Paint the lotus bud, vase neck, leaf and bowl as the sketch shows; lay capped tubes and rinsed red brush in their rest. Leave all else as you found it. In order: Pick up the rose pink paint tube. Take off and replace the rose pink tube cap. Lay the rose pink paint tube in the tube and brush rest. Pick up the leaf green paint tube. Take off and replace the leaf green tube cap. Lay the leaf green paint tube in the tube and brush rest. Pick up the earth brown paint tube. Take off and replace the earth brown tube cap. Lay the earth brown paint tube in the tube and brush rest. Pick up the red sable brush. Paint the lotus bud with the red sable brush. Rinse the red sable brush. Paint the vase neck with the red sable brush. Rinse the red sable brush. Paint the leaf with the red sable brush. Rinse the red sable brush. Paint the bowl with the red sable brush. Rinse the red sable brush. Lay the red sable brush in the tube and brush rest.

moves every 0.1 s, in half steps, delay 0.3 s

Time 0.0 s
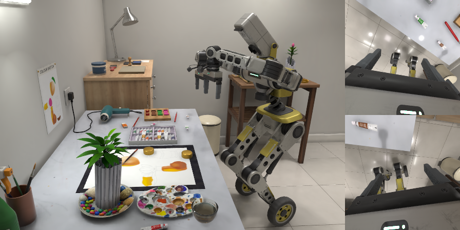C521 R545616676500600500461500592110e551572747 L550599590500600500461500592110e609559551

hold
L504484498498502506500
L512460495494506513500
L518426494490510521500
L517396496487514531500
L511376499488514537500
L507368504488512537500e536444510
L500366506489508535500e530442520
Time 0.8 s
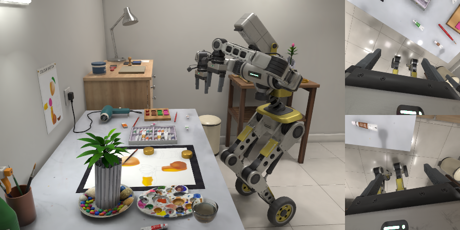C521 R545616676500600500461500592110e551572747 L553584589483598494467501595110e615553549

L495366509490506534500e522446526
L491368511490504534500
L487370512491504532500
L487390512494502526500
L489420509495500519500
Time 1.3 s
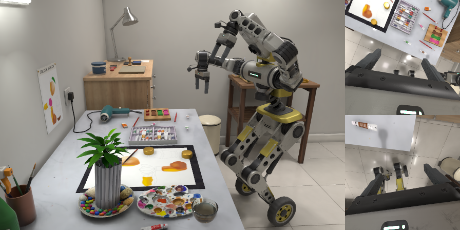C521 R545616676500600500461500592110e551571747 L553547591451586486475501597110e623538555

L492454504497500510500
L496482502499500504500
hold
hold
hold
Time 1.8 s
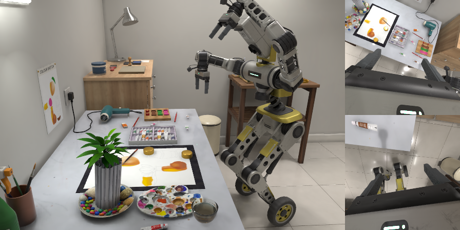C521 R545616676500600500461500592110e551571747 L551528593439577483475501597110e623531562

L498502499
L493506499502500501500
L483512501503502503500e502504494
L472520502506504505500e502508491
L463528503508506506500e497514487
L455538507509508508500e494518482
L448546509511510509500e494522479
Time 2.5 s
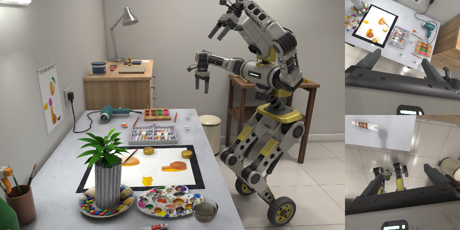C521 R545616676500600500461500592110e551572747 L548530593437576485476499597110e623532561

L444552511514510512500e495526478
L443560512517512511500e495530475
L443570515519514511500e493532474
L446576517522514511500e496536473
L452582520525514511500e498538472
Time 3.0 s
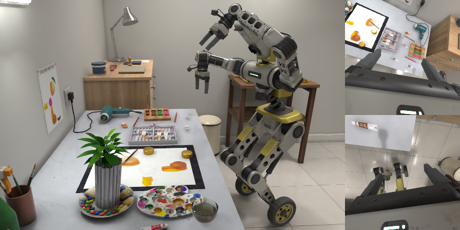C521 R545616676500600500461500592110e551572747 L534542596430571499485487598110e622538555

L459586523528514510500e499540470
L468588525532514511500e502542470
L478590526534514510500e503544471
L488586524535512508500e505544473
L498582524538510508500e508542475
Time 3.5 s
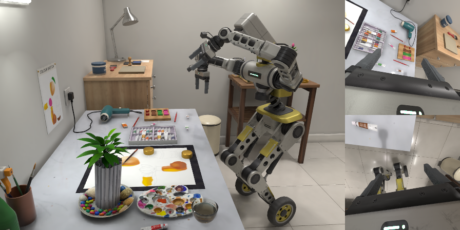C521 R545616676500600500461500592110e551572747 L521565601425561524501464593110e621549548

L508576522539508507500e509542476
L515568520539506507500e511540478
L520562517539504507500e511538481
L524554512537502505500e511534483
L525544508536500504500e513536485
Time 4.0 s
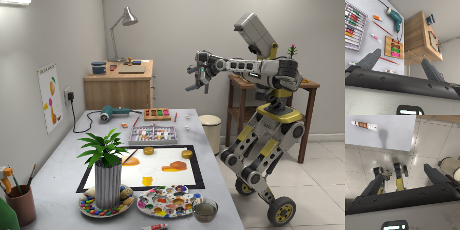C521 R545616676500600500461500592110e551572747 L520588607425542550512434574110e623560541

L527538505531498503500e512532486
L526532503529498503500e512524489
L523524501524496502500
L520518498520496501500
L515514497516498500500e508514494
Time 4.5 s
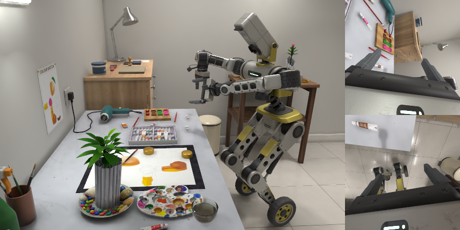C521 R545616676500600500461500592110e551572747 L527601610423520561516414548110e626569537

L510510498510498501500
L506504500504498501500
hold
hold
hold
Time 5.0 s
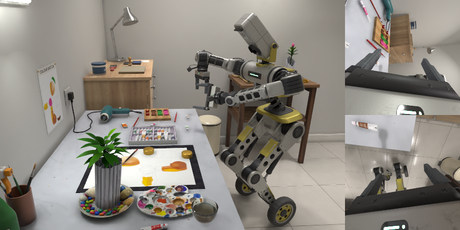C521 R545616676500600500461500592110e551572747 L531605609421510561516408535110e627572536

R500496500 L499496502
R500486500e500486500 L499486502e500486500
R500474500e500472500 L500474500e500474500
R500464500e500464500 L500462500e500464500
R500456500e500460500 L500456500e503460500
R500456500e500460500 L500454500e503460500
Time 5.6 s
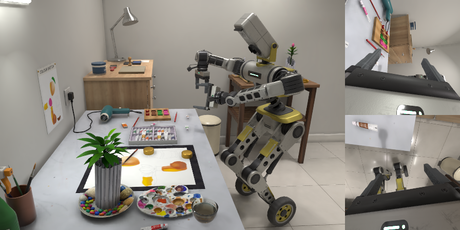C521 R545614676500600500461500592110e551569747 L531603610421510561515408535110e627569536

R500460500e500462500 L500460500e501462498
R500460500e498460499 L500460500e500460500
R500458500e500458500 L500458500e500458500
R500458500e500460500 L500458500e500458500
R500462500e500462500 L500464500e500462500
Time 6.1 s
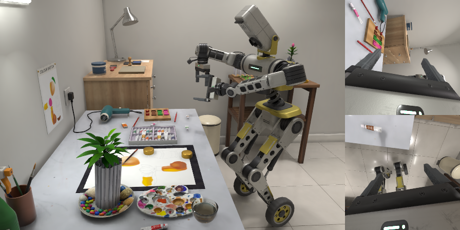C521 R545602676500600500461500592110e551557747 L531591609421510561515408535110e628558535

R500464500e500462500 L500462500e500462500
R500464500e500462500 L500464500e500462500
R500462500e500462500 L500462500e500462500
R500462500e500462500 L500462500e500462500
R500464500e500462500 L500462500e500462500
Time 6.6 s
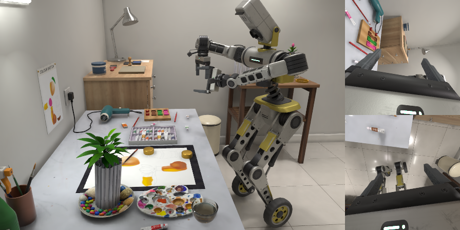C521 R545591676500600500461500592110e551546747 L531580609421510561516408535110e628547536

R500464500e500462500 L500464500e500462500
R500464500e500464500 L500464500e500464500
R500464500e500464500 L500464500e500466500
R500466500e500464500 L500466500e500466500
R500472500e500468500 L500472500e497468500
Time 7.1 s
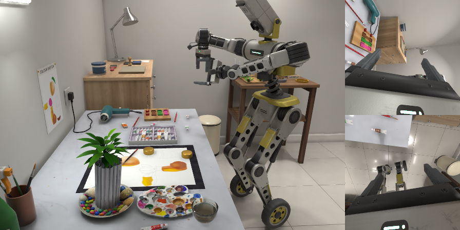C521 R545580676500600500461500592110e551536747 L531570609421510561515408535110e628536536

R500482500e499476502 L500482500e497476500
Le497488500
hold
hold
hold
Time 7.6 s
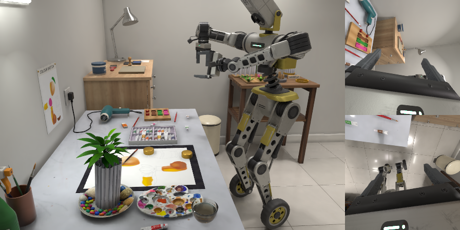C521 R545573676500600500461500592110e550529747 L531562609421509561516408535110e627529536

hold
B500500501
B500500507
B500500516
B500500526
L501500498 B500500536
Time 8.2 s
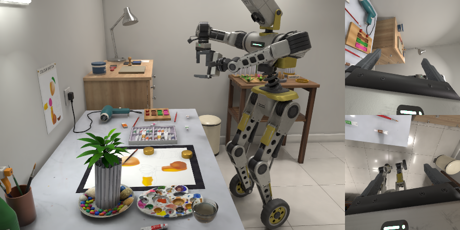C521 R545573676500600500461500592110e550529746 L531562609421510560515408535110e628529535

L501500498 B500500546
R500500497 L501500498 B500500554
B500500560
L501500498 B500500566
B500500571
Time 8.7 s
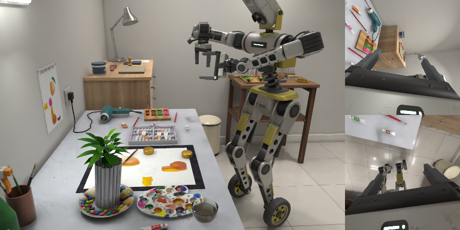C521 R544573662500600500449500586110e538529731 L539562594413510549511408537110e648529534

B500500575
B500500577
B500500578
B500500578
B500500576
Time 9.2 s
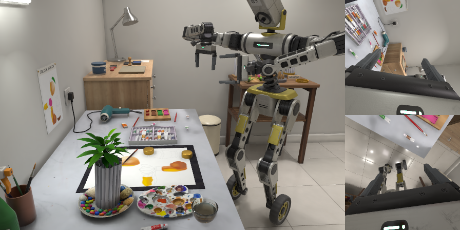C521 R547573635500600500428500569110e522529698 L561562568403510524500408538110e682530540

B500500573
B500500569
B500500564
B500500557
B500500549
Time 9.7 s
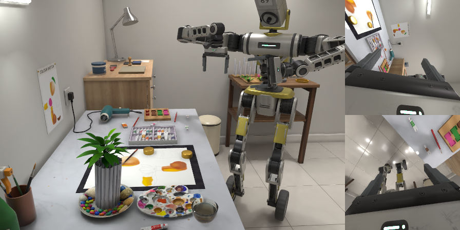C521 R559573607500600500411500545110e516529662 L591562548401510495489408537110e715530555

B500500541
L497500500 B500500532
R499500502 B500500522
B500500512
R499500502 L497500500 B501500503
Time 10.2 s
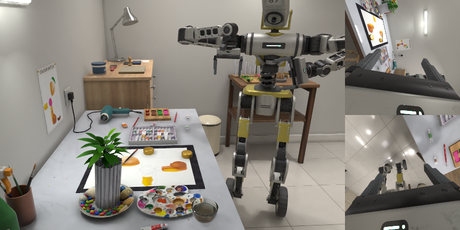C521 R570573591500600500404500527110e518529638 L614562539403510476482408534110e732529570

B506500500
B513500500
R500500497 B520500500
B527500500
B533500501
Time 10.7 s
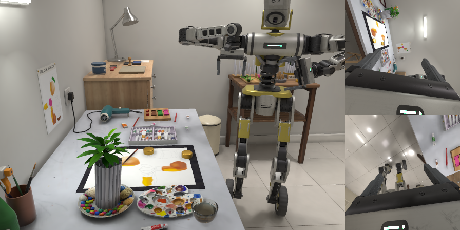C521 R572573588500600500403500524110e518529634 L617562537404509473481408533110e733529569

B539500501
B545500500
B551500500
B555500501
B559500501
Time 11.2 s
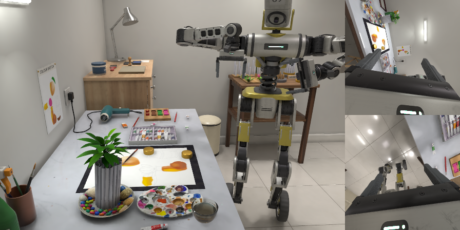C521 R568573571500600500403500523110e513529615 L613562520404510473481408533110e729529550

B562500501
B565500501
B568500501
B570500501
B570500501
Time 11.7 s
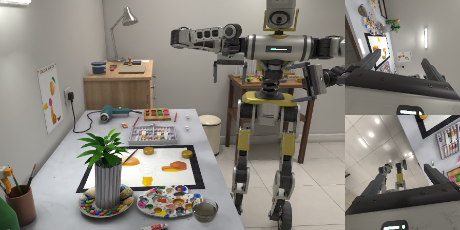C521 R561573539500600500403500523110e506529582 L606562488404510472481408533110e721529518

B570500501
B570500501
B569500501
B567500501
B564500501
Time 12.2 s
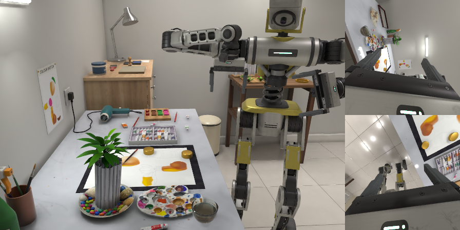C521 R552573500500600500403500523110e497529543 L597562450404510472481408533110e713529480

B561500501
B557500500
B552500500
B547500501
B542500501
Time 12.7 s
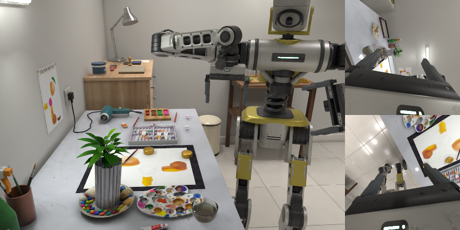C521 R544573465500600500403500522110e489529508 L589563414405510472481408533110e705529446

B536500500
B530500500
B523500501
B517500501
B510500500
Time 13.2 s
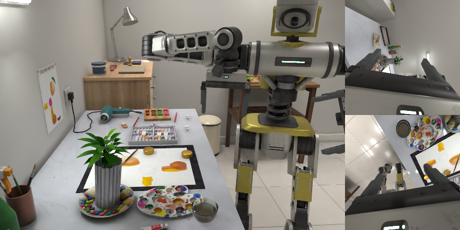C521 R539573441500600500403500522110e484529486 L584563391405510472481407533110e700529424

B503500498
B500500493
B500500484
B500500474
B500500464
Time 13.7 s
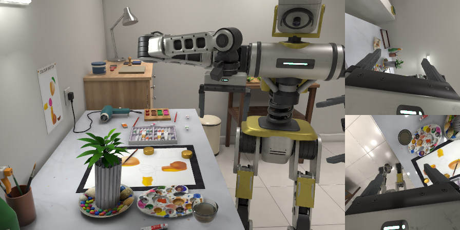C521 R537573436500600500403500523110e483529482 L582563385404510472481408533110e699529419

R499500502 L499498502 B500500455
R499500502 B500500447
R499500502 L497500500500502500500 B500500440
B500500433
B500500429
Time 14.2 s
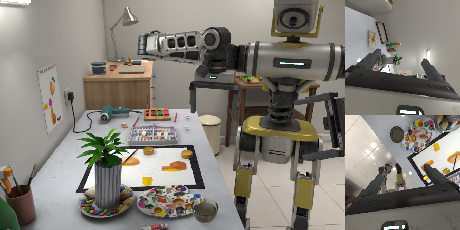C521 R529573446500600500406500535110e481529502 L567562390402509485486408535110e684529407

B500501425
B500501423
R500500500 B500500422
B500499423
B500500424
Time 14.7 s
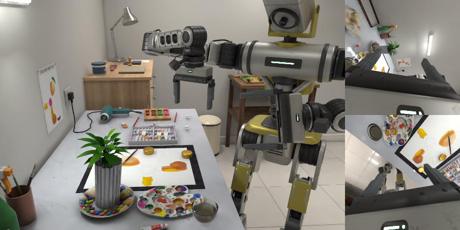C521 R515573470500600500419500559110e484529538 L537562406401510513496408538110e654530389

B500500427
B500500432
B500500438
B500500444
B500500451
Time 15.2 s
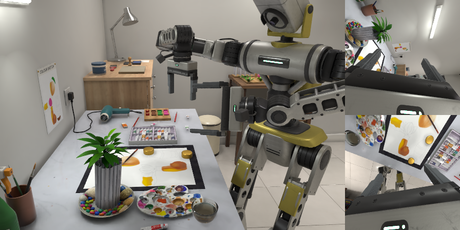C521 R509573499500600500440500580110e498529572 L510562431409509541507408537110e619530382

B500500460
L501500498 B500500469
B500500479
R500500497 B500500489
L501500498
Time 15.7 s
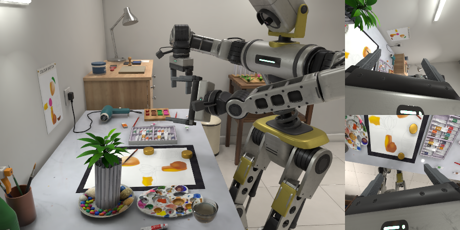C521 R509573518500600500456500590110e511529590 L498562451419510557514408535110e597530382

hold
hold
hold
R504522498500496500460
R508548494500490500460
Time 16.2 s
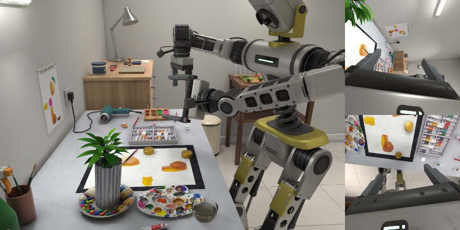C521 R509573521500600500459500591110e513529592 L496562454420509560515408535110e594530382

R511578491500486500469
R515600489500482500500
R517610489500480500500
R516614487500480500500e488540487
R515616489500480500500e490540481 Le500502500
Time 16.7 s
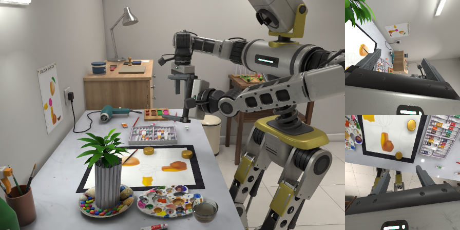C521 R511586519500600500452500587068e511535591 L496562454420510560515408535110e594530382

R513614490499482502500e491546479
R512612492497484500500e494550476
R509604492498486499500e494546476
R507580495500492500500e495536481
R503554497499496502500
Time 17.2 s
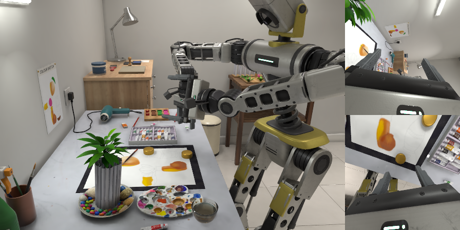C521 R515618516500600500436500577068e508548585 L496562454420510560515408535110e594530382

R501526498
R500508500
hold
hold
hold
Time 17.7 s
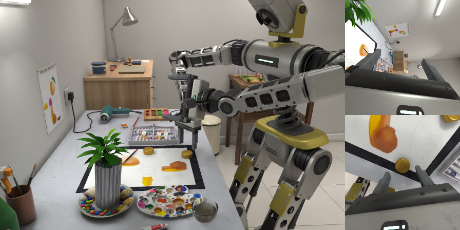C521 R516635515500600500432500573068e508554582 L496562454420510560515408535110e595530382

hold
R499516502
R499536502
R499542502
R500536500
R502528501
R500520500
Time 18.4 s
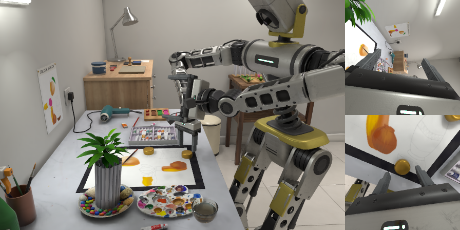C521 R516640515500600500432500573068e508557581 L496562454420510560515408535110e595530382

R500512500
hold
hold
R500500500500500500460
R500500500500500500460
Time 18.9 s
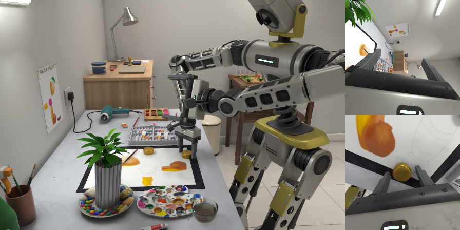C521 R516646515500600500432500573068e508559580 L496562454420510560515408535110e595530382

R500500500500500500460
R500500500502500501490
R500500500500500500490
R500500500500500500490
hold
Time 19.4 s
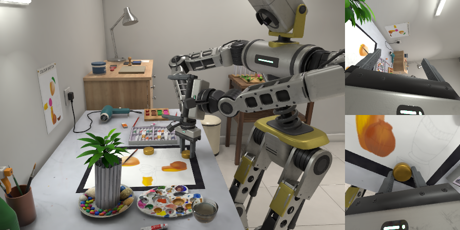C521 R516646515500600500432500573047e508559580 L496562454420509560515408535110e595530382

hold
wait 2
R504488495
R507478488
R518480476
R527490468
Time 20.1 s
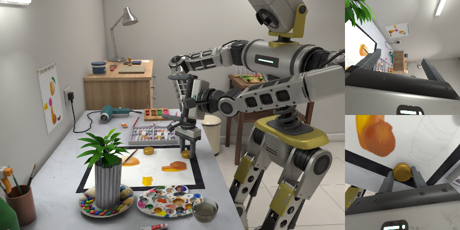C521 R516645515500600500432500573047e508559580 L496562454420510560515408535110e595530382

R526502469
R521510476
R512512486
R504512495
hold
